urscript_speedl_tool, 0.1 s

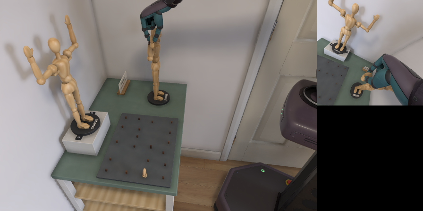R -29 336 737, -2 100 2, -95 -3 32, 0, tips 16 35 125, 16 57 126, 6 44 66, -10 41 59, -21 41 53. Camera 745, -1 67 74, 100 1 0

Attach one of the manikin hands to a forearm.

speedl(in_tool([-0.069, 0.047, -0.054, -0.03, 0.01, -0.32]), a=5)
rq_move(255)
set_thumb([0.000, 0.000, 0.000])
set_index([0.000, 0.000, 0.000])
set_middle([0.000, 0.000, 0.000])
set_ring([0.000, 0.000, 0.000])
set_little([0.000, 0.000, 0.000])
